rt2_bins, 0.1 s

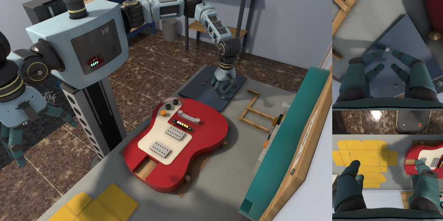R 354 -360 321, 0 0 -100, 0 100 0, 112, tips 19 -66 131, 19 66 131, -19 66 131, -19 -66 131. L 494 312 43, -1 1 -100, -68 -73 0, 16, tips 18 16 131, 19 -16 130, -19 -15 131, -19 15 131. Base. Camera 776 -415 684, -47 53 -71, 80 60 -7

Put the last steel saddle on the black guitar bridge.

0 128 128 128 128 128 128 0 128 128 128 128 128 128 128 128 128 128 128 128 127 125 129 128 128 167 218 128 128 128 128 128 128 128 128 128 128 128 128 128 128 128
